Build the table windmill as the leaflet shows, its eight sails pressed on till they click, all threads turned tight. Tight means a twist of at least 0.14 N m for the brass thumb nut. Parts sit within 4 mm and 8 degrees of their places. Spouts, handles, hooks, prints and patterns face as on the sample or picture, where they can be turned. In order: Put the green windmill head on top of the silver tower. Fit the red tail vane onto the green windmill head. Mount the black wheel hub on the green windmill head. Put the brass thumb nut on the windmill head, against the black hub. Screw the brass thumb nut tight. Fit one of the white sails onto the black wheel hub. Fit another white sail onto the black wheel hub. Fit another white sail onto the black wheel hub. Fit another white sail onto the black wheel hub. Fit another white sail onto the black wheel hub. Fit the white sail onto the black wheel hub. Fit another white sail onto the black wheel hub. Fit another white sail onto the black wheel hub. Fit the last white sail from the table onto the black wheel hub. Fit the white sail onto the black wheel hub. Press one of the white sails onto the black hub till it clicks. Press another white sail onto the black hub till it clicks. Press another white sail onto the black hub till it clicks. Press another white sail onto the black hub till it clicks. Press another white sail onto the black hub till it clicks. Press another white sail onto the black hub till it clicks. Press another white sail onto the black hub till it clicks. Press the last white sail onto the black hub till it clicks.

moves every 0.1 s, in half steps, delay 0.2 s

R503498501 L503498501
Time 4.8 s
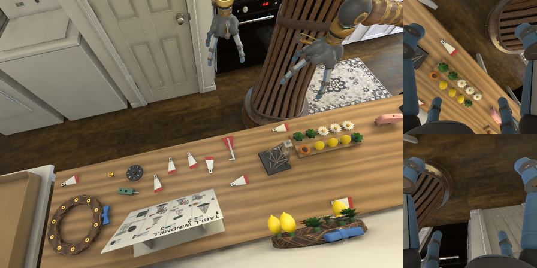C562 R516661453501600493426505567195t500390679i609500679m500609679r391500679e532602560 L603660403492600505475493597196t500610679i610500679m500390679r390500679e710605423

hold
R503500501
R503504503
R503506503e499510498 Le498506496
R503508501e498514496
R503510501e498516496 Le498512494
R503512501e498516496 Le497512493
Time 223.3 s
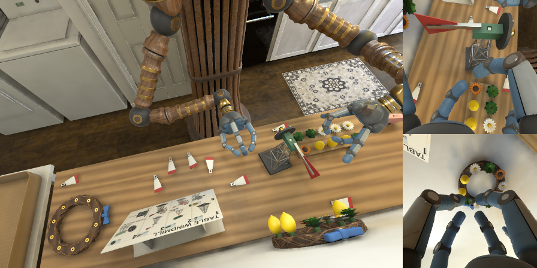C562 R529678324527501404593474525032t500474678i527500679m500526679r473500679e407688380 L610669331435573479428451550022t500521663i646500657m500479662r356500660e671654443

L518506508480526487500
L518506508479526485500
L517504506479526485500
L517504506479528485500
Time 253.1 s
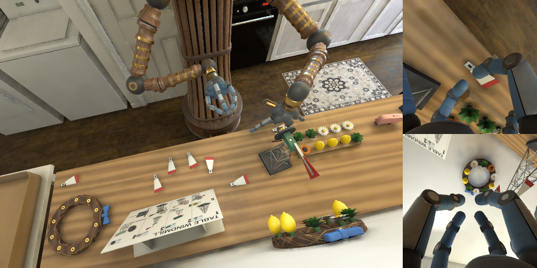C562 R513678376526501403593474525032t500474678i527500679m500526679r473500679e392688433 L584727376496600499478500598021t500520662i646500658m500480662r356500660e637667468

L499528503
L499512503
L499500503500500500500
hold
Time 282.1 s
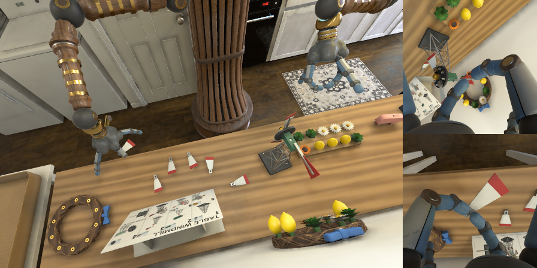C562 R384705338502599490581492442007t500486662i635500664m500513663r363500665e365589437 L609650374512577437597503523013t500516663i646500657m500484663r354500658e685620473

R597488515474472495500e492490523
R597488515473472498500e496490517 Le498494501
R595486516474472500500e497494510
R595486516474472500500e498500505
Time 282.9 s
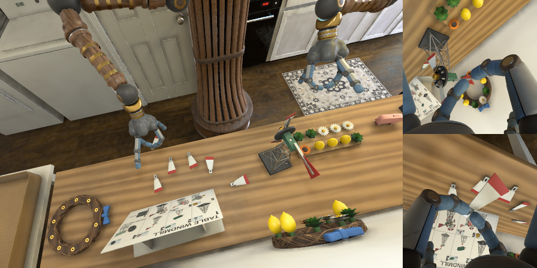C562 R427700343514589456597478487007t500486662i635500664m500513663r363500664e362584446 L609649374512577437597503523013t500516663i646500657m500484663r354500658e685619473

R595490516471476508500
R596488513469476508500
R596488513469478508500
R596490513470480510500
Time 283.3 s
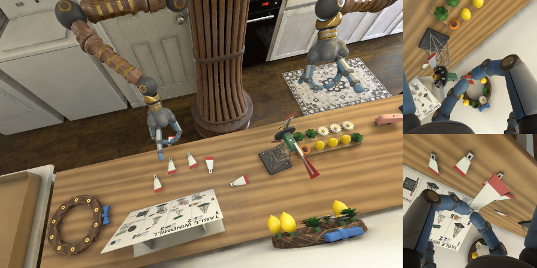C562 R448698345519579441598483509007t500486662i635500664m500513663r363500664e360598446 L609649374512577437597503523013t500516663i646500657m500484663r354500658e685619473

R596490513470480510500
R597490515468480511500e527580459
R595490516468482513500e534576452
R597490515469484515500
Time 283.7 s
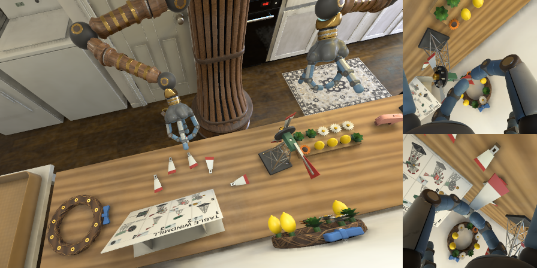C562 R469695347524566428596495527007t500486662i635500664m500513663r363500664e361617441 L609649374512577437597503523013t500516663i646500657m500484663r354500658e685619473

R596490513469484515500
R596490513467486514500
R594490514467486515500
R594490514467488515500
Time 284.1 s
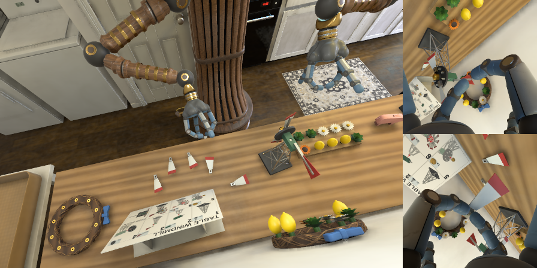C562 R490693349528550418591513539007t500486662i635500664m500513663r363500664e370632430 L609649374512577437597503523013t500516663i646500657m500484663r354500658e685619473

R596490513467490515500e584554429
R597492515466490518500
R596492513466492518500
R594492514468494517500
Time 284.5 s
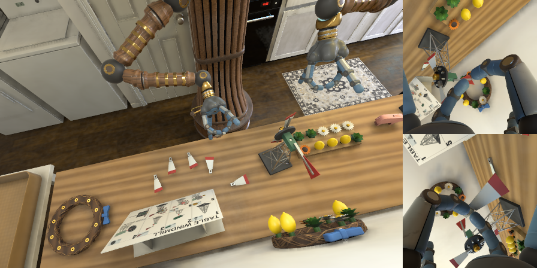C562 R512690351530533411585534541007t500486662i635500664m500513663r363500664e386646416 L609649374512577437597503523013t500516663i646500657m500484663r354500658e685619473

R594490514468494517500
R598490512466496518500
R601490509468498517500e619524448
R605490503474498515500
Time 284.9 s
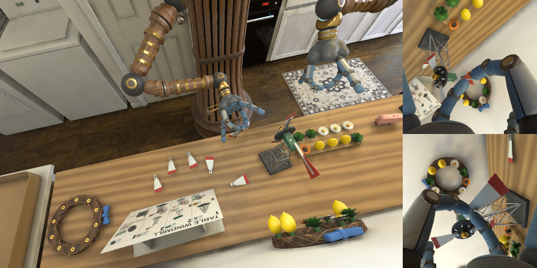C562 R533688354532515406576555534007t500486662i635500664m500513663r363500664e407655403 L609650374512577437597503523013t500516663i646500657m500484663r354500658e685619473

R604488495479498513500
R591490485486500508500
R572490475493500503500
R543494474
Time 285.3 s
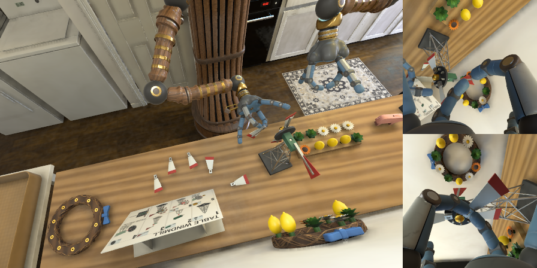C562 R556685353532501405569568524007t500486662i635500664m500513663r363500664e433660393 L609650374512577437597503523013t500516663i646500657m500484663r354500658e685619473

R519496477
R503498486
R498498494
hold
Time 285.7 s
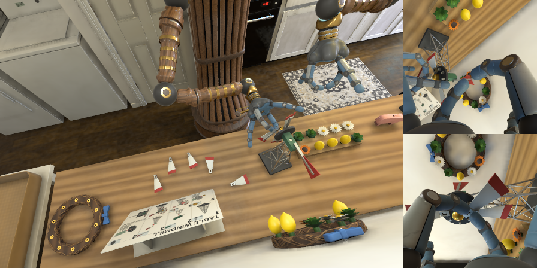C562 R565684348531499405569569522007t500486662i635500664m500513663r363500664e444661391 L609650374512577437597503523013t500516663i646500657m500484663r354500658e685619473

L499498503
hold
hold
R496498502
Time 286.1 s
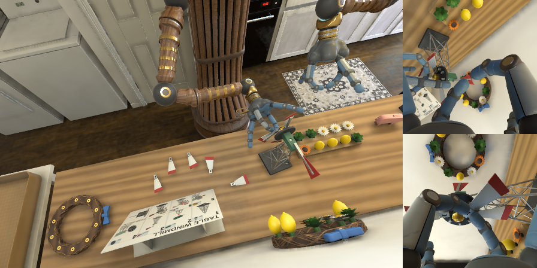C562 R565684347532499405569569522007t500486662i635500664m500513663r363500664e444661391 L609650374512577437597503523013t500516663i646500657m500484663r354500658e685619474

R494498500
hold
hold
hold
R499498498501498502500
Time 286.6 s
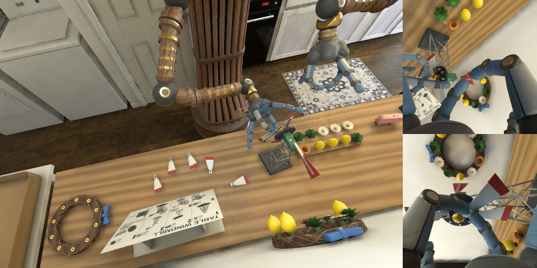C562 R564684347532499405569569522007t500486662i635500664m500513663r363500664e443661391 L609650374512577437597503523013t500516663i646500657m500484663r354500658e685619474

R501500491502496504500
R501498487502496504500
R500498485503498503500e499482492
R501498487
R503498490
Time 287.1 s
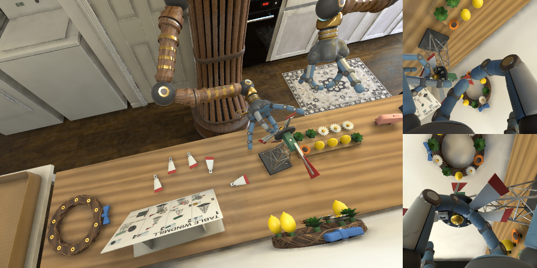C562 R565685345534500406567570524007t500486662i635500664m500513663r363500664e442659390 L609650374512577437597503523013t500516663i646500657m500484663r354500658e685619474

R502500495502498495500
R502502499504498488500
R502504504506500478500
R504504505510500470500
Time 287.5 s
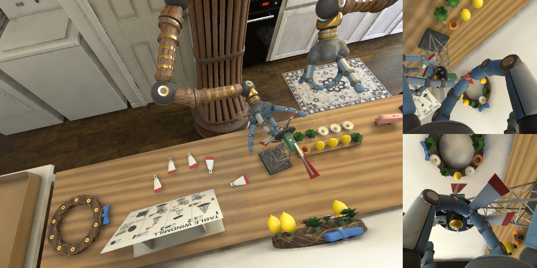C562 R566685343534502406567570526007t500486662i635500664m500513663r363500664e443658390 L609650374512577437597503523013t500516663i646500657m500484663r354500658e685619474

R506504504511500468500
R506504504510500466500
R506504504510498466500
R506502504510498466500e501532519
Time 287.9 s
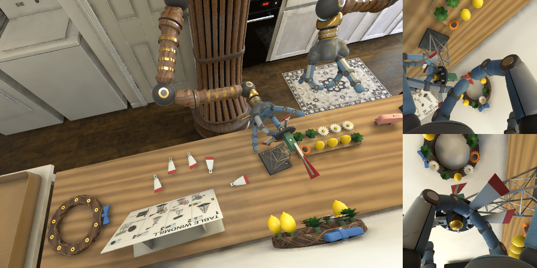C562 R567686343535501406579553530007t500486662i635500664m500513663r363500664e442665394 L609650374512577437597503523013t500516663i646500657m500484663r354500658e685619474

R507502506512500465500
R509502505512498465500
R508500503509498468500
R507500506510500470500
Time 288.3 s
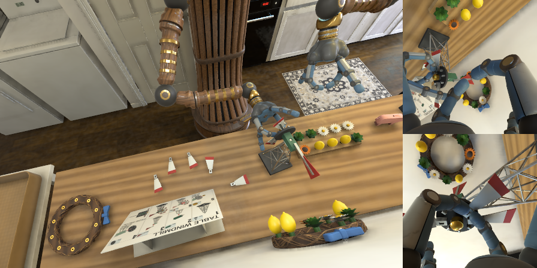C562 R569687344535500406590527534007t500486662i635500664m500513663r363500664e442673399 L609650374512577437597503523013t500516663i646500657m500484663r354500658e685619474

R504500505507500475500
R502498504504500483500
R501498502
R499498503501500497500e503494497
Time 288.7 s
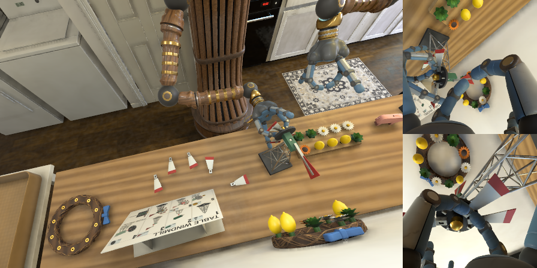C562 R571687344535499406593504535007t500486662i635500664m500513663r363500664e443680404 L609650374512577437597503523013t500516663i646500657m500484663r354500658e685619474

Re500494496
hold
hold
hold
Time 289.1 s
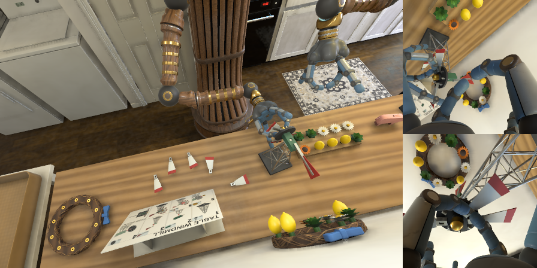C562 R572687344535499406594500535007t500486662i635500664m500513663r363500664e443680404 L609649374512577437597503523013t500516663i646500657m500484663r354500658e685619474

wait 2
Rt500501499i502500498m500498499r499500499
Rt500501500i501500500m500499500r499500500
R496498506t500499500i500500501m500501500r500500501
R492498516t500498500i499500501m500502500r501500501
R480500530502500499500r501500500
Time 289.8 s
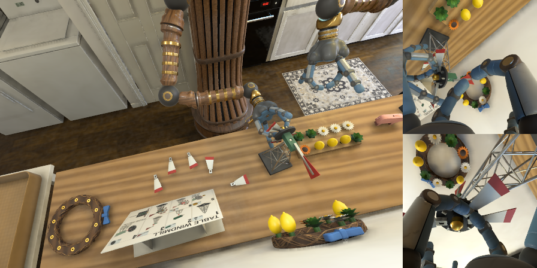C562 R572687344535499406594500535007t500486662i636500663m500513663r362500664e443680404 L609650374512577437597503523013t500516663i646500657m500484663r354500658e685619474

R461504542504500500500i504500497m500502500r498500498
R440506544510500504500i508500495r491500493
R422510532521500509500m500501500r489500491e427484512
R413514514531500511500i506500496r490500491e421468506
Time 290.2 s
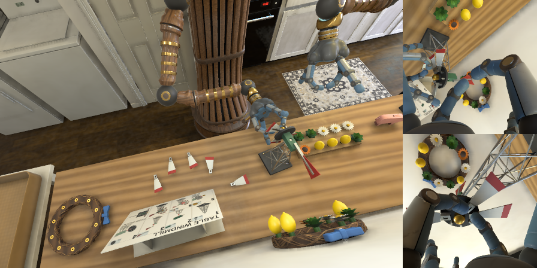C562 R568688350536501407593500536011t500484662i636500664m500515663r366500668e439682406 L609650374512577437597503523013t500516663i646500657m500484663r354500658e685619474

R415514498536500514500r495500496
R420514489536500515500t500500501r495500496
R422512488536502515500
R421514491536502514500
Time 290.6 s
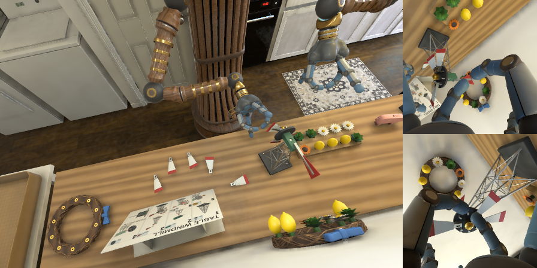C562 R550692354535522409593500536012t500484662i645500658m500516663r358500662e422676409 L609649374512577437597503523013t500516663i646500657m500484663r354500658e685619474

R422512488536500514500r498500498
R422512488536500514500e440436496
R422514488536500514500
R422514488536500514500r497500497
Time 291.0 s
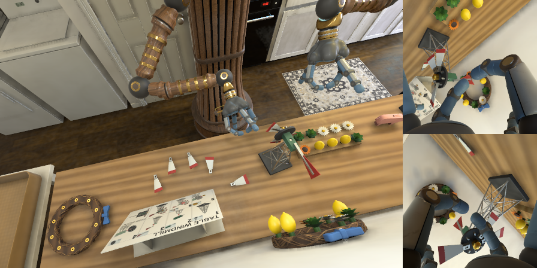C562 R533696352531549418593501536012t500484663i646500658m500516663r356500659e407667410 L609650374512577437597503523013t500516663i646500657m500484663r354500658e685619474

R424512488536500515500
R424514488536500515500
R424514488536500514500
R425514490536500514500
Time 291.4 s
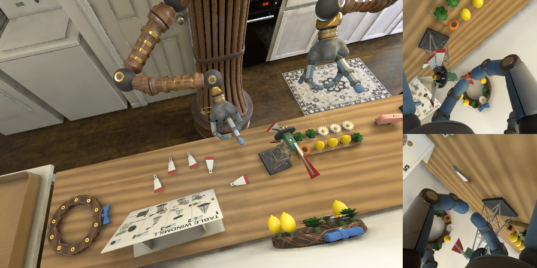C562 R516700350525571434593501536012t500484663i646500658m500516663r356500660e396653410 L609649374512577437597503523013t500516663i646500657m500484663r354500658e685619474

R425514490536500514500
R424516488536500514500
R424516488536500514500
R426516489536500514500
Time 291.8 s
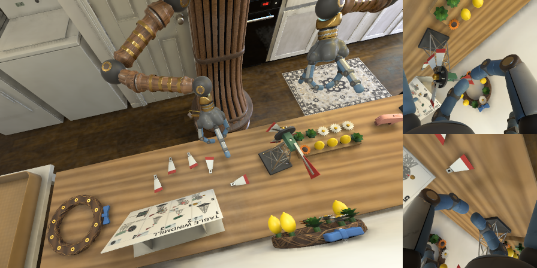C562 R500704348517588456593501537012t500484663i646500658m500516663r356500660e388641411 L609649374512577437597503523013t500516663i646500657m500484663r354500658e685619474

R426514487536500514500e506460483
R424518488536500514500
R420524489534500514500
R423532490529500512500
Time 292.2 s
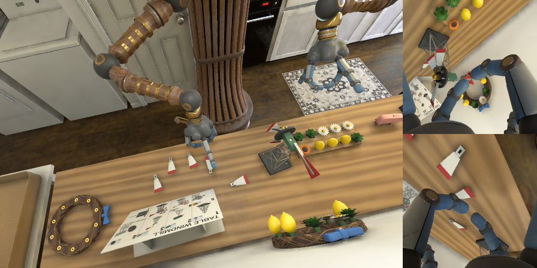C562 R483708345508598481593500537012t500484663i646500658m500516663r356500660e386632410 L609649374512577437597503523013t500516663i646500657m500484663r354500658e685619474

R436544491519500510500
R455546495511500506500
R476536499e506510498
R492522501
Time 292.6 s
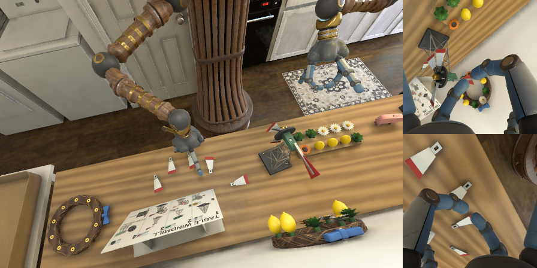C562 R466716343500600502593499537012t500484663i646500658m500516663r356500660e387631409 L609649374512577437597503523013t500516663i646500657m500484663r354500658e685619474

R499508503
hold
hold
hold
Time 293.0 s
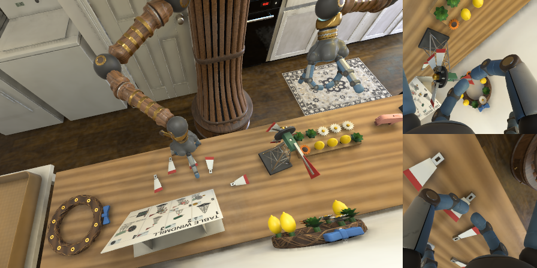C562 R463722343498600504593500537012t500484663i646500658m500516663r356500660e387633409 L609649374512577437597503523013t500516663i646500657m500484663r354500658e685619474

hold
R503498501
hold
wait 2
R502514504t500495500m500505500
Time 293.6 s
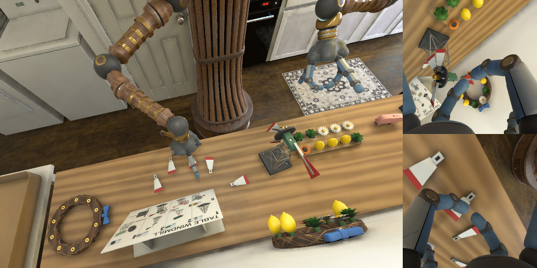C562 R463722343498600504593500537012t500484663i646500658m500516663r356500660e388632409 L609649374512577437597503523013t500516663i646500657m500484663r354500658e685619474

R502532504
R500548504
R499554503
R499546503
R501528502
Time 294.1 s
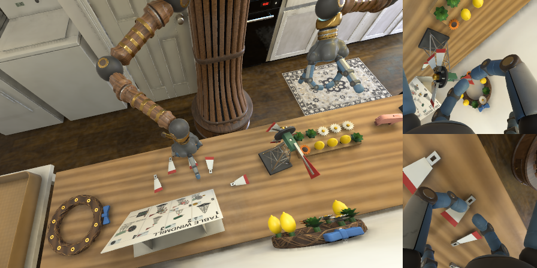C562 R464728343498600504593500537021t500479663i646500658m500520663r356500660e389636409 L609649374512577437597503523013t500516663i646500657m500484663r354500658e685619474

R501510502
hold
hold
hold
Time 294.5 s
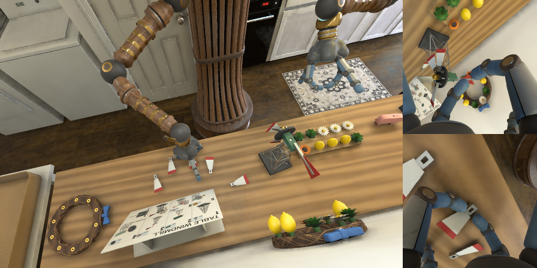C562 R463736343498600504593500537022t500479663i646500658m500521663r356500660e390641410 L609649374512577437597503523013t500516663i646500657m500484663r354500658e685619474

Rt500505500m500495500r498500498
hold
Rt500505500m500495500
Rt500505500m500495500r497500497
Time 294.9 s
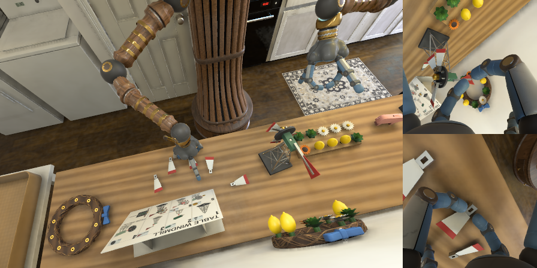C562 R463735343498600504593500537017t500482663i646500658m500519663r357500660e390641410 L609649374512577437597503523013t500516663i646500657m500484663r354500658e685619474

Rt500505500m500495500
Rt500505500m500495500
Rt500501498m500498498
Rt500503496i496500503m500495495r499500499
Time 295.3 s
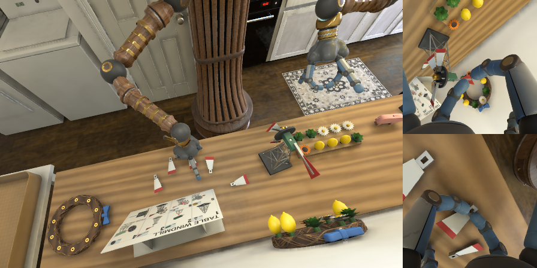C562 R463735343498600504593500537008t500487664i646500658m500514664r358500661e390641410 L609649374512577437597503523013t500516663i646500657m500484663r354500658e685619474

Ri492500506r501500501
Rt500504498i492500506m500494497r503500502
Ri493500505m500494497r503500503
Rt500504498i494500505r504500503
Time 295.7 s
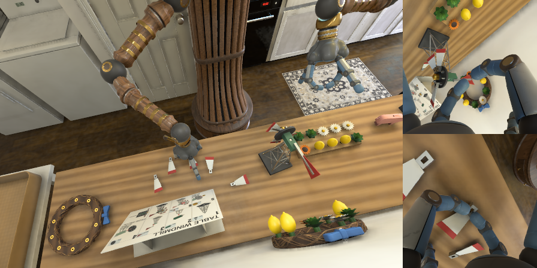C562 R463735343498600504593500537007t500487663i640500662m500514663r360500663e390641410 L609650374512577437597503523013t500516663i646500657m500484663r354500658e685619474

Ri494500504m500493496r506500505
Ri502500498r498500498
Ri502500498r498500498
Ri502500498r498500498
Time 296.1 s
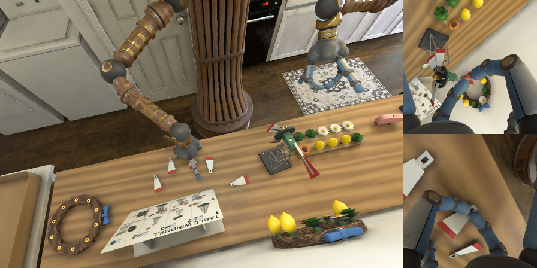C562 R464735343498600504593500537007t500487663i633500667m500514663r364500666e390641410 L609649374512577437597503523013t500516663i646500657m500484663r354500658e685619474

Ri502500498r498500498
hold
Rr498500498
Ri502500498
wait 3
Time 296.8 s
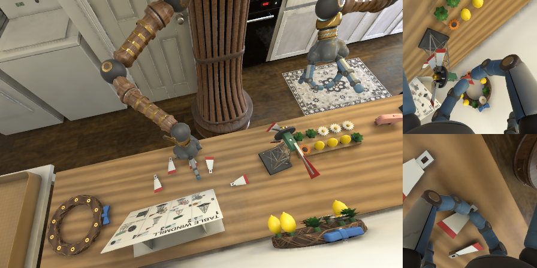C562 R464735343498600504593500537007t500487663i638500663m500514663r360500662e390640410 L609649374512577437597503523013t500516663i646500657m500484663r354500658e685619474

R501490502e502490495
R501476502
R508450503497500499500
R517430506495500498500
R536418509485500495500e487468501
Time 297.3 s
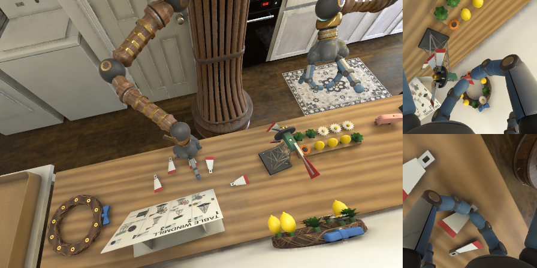C562 R464733343498600504593500537007t500487663i638500662m500514663r360500662e389639409 L609649374512577437597503523013t500516663i646500657m500484663r354500658e685619474

R553418513477500492500e483472507
R565432517470500490500e488486507
R574448518467500488500
R578458518464500486500
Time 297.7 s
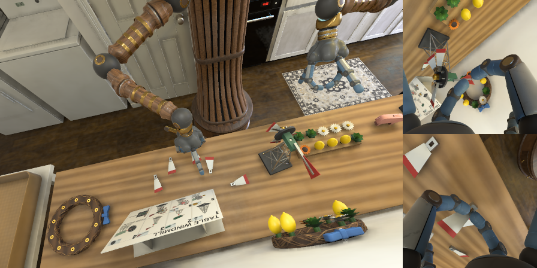C562 R471717345502600493593501537007t500487663i638500662m500514663r360500662e386632410 L609649374512577437597503523013t500516663i646500657m500484663r354500658e685619474

R578462518464500486500
R581464519465500488500
R581464519465500488500
R581464519464498486500
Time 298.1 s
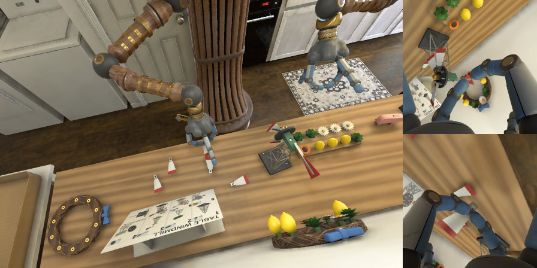C562 R488706347510594467593502536007t500487663i638500662m500514663r360500662e385634412 L609649374512577437597503523013t500516663i646500657m500484663r354500658e685619474

R579464520464498486500
R578464518462500487500
R580466517463500489500e550540475
R581466519465500488500e556540473
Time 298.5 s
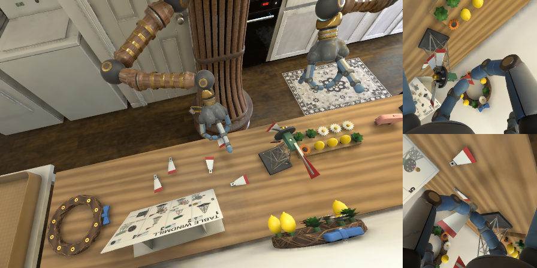C562 R506698350519581444593503536007t500487663i638500662m500514663r360500662e391642409 L609649374512577437597503523013t500516663i646500657m500484663r354500658e685619474

R580466517464500486500e561544475
R578466518462500487500
R578466518462500487500
R578466518462500487500
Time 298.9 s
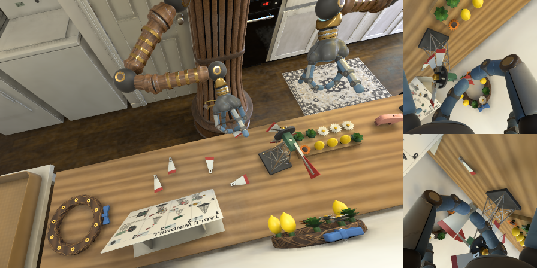C562 R524690353525561425594504535007t500487663i638500662m500514663r360500662e403651404 L609650374512577437597503523013t500516663i646500657m500484663r354500658e685619474

R580466515463500489500e584530473
R580466515463502489500e586526472
R581468515465500488500e588526477
R584466509465500488500e591522480
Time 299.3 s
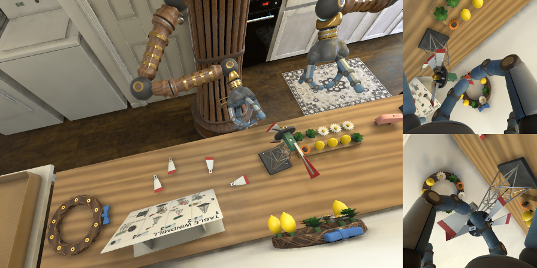C562 R542681356530536412594505534007t500487663i638500662m500514663r360500662e419659398 L609649374512577437597503523013t500516663i646500657m500484663r354500658e685619474

R584464500468500489500e593512480
R576470486477500492500e579502483
R562478471487500494500
R537486468
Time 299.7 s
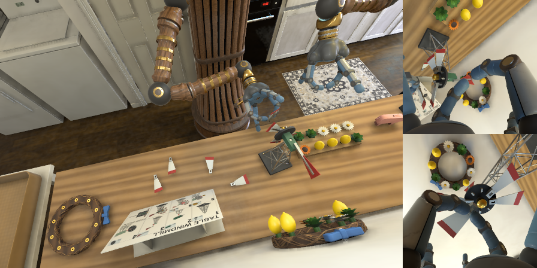C562 R561673357531510406595505532007t500487663i638500662m500514663r360500662e440664393 L609650374512577437597503523013t500516663i646500657m500484663r354500658e685619474

R515494474
R500496485
hold
hold
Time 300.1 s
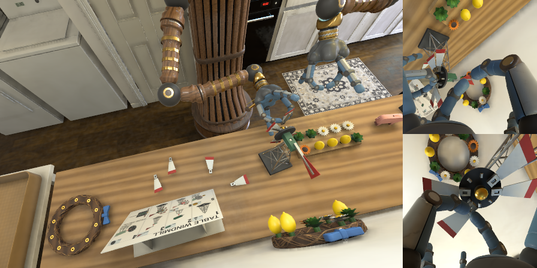C562 R571670351531504405595505531007t500487663i638500662m500514663r360500662e448663391 L609650374512577437597503523013t500516663i646500657m500484663r354500658e685619473

R499500503
R498500501
R499500498497502499500
R500498494495504498500
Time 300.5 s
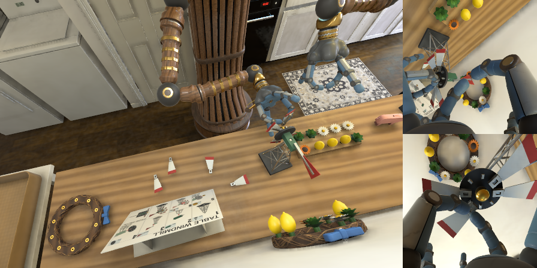C562 R571670350531504405595505531007t500487663i638500662m500514663r360500662e448663391 L609650374512577437597503523013t500516663i646500657m500484663r354500658e685619474

R503498490495504498500
R503498486496504500500
R503498486497502499500
R501498487
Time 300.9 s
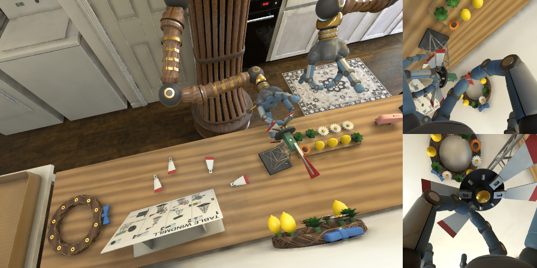C562 R571670349529501404596505529007t500487663i638500662m500514663r360500662e450664391 L609650374512577437597503523013t500516663i646500657m500484663r354500658e685619474

hold
hold
hold
hold
